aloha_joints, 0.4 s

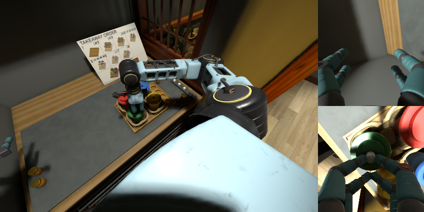R joints 53 55 -61 123 71 -98 96, 391 -194 993, 1 0 -100, 82 -57 0, 11, tips 19 -14 130, 19 13 131, -19 6 128, -19 -5 128. L joints 4 28 3 125 35 -53 -11, 574 246 1129, 91 -28 -30, -23 26 -94, 83, tips 19 50 131, 19 -49 131, -19 -50 131, -19 50 131. Torso joints 788. Base. Head -45 57. Camera 102 -49 1475, 38 -39 -84, -71 -71 0
[0.075, 0.488, 0.050, 2.178, 0.615, -0.929, -0.195, 0.74, 0.019, 0.050, 0.131, 0.019, -0.049, 0.131, -0.019, -0.050, 0.131, -0.019, 0.050, 0.131, 0.917, 0.962, -1.068, 2.149, 1.234, -1.709, 1.673, 0.10, 0.019, -0.014, 0.130, 0.019, 0.013, 0.131, -0.019, 0.006, 0.128, -0.019, -0.005, 0.128, 0.788, 0.000, 0.000, 0.000, -0.786, 0.993]

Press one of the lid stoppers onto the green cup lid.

[0.073, 0.488, 0.051, 2.180, 0.615, -0.929, -0.194, 0.74, 0.019, 0.051, 0.131, 0.019, -0.049, 0.131, -0.019, -0.050, 0.131, -0.019, 0.050, 0.131, 0.917, 0.958, -1.071, 2.145, 1.233, -1.714, 1.673, 0.18, 0.019, -0.020, 0.130, 0.019, 0.019, 0.131, -0.019, 0.012, 0.128, -0.019, -0.011, 0.128, 0.788, 0.000, 0.000, 0.000, -0.784, 0.994]
